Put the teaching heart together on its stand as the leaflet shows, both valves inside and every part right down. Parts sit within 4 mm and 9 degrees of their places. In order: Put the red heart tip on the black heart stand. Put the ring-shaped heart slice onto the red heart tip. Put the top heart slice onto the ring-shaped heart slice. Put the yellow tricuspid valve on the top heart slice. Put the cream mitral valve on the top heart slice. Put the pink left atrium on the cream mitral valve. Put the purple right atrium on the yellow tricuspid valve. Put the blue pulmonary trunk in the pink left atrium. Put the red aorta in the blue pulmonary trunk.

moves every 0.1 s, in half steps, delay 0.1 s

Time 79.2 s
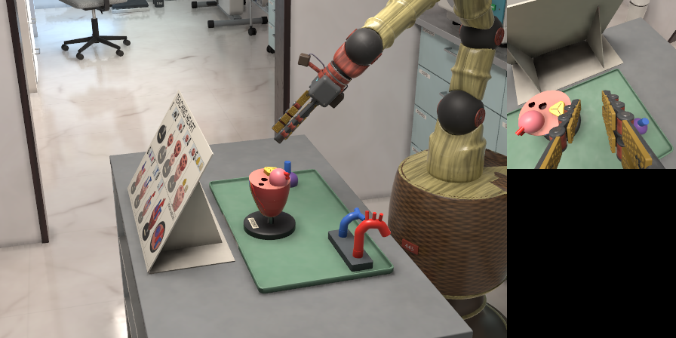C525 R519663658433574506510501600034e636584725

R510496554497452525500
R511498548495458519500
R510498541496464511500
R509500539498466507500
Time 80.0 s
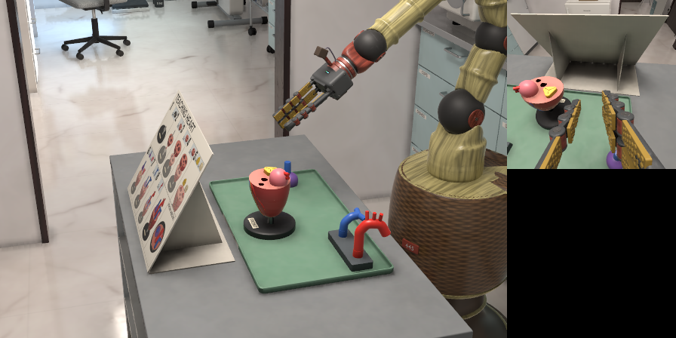C525 R522662675425556464457500590034e656575741

R521530555506450485500e480484478
R529544564512446477500
R528554570521446472500
R518558563527452470500
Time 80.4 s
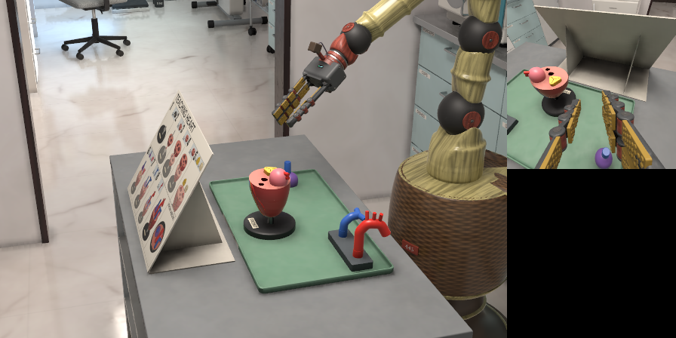C525 R523664682439559448435500576034e653571737

R510556551534456472500
R510560551538458474500
R510550544535464479500
R508536535527474486500
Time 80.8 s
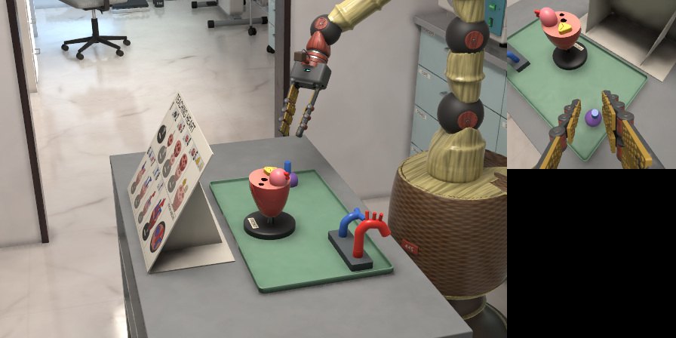C525 R526676693469580448414500551034e638571736

R505520522518484490500
R503510510
R500502503503498500500
hold
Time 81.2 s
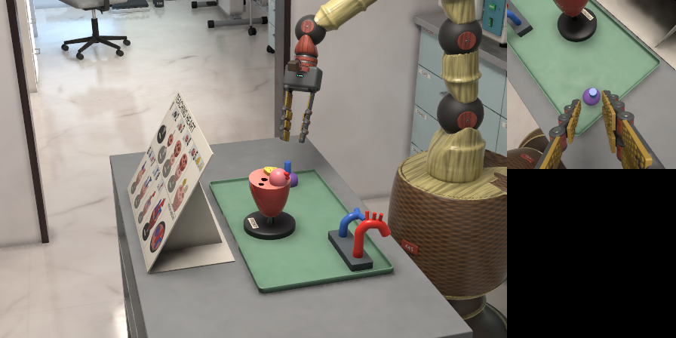C525 R527682698482588456408501539034e630572735

hold
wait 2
R502498499
R503498497
R503496497
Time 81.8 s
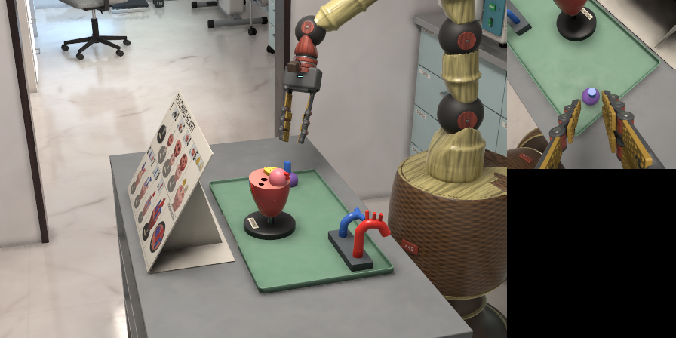C525 R527682698482588456408501539034e630572735

hold
hold
hold
R496512488500504500500
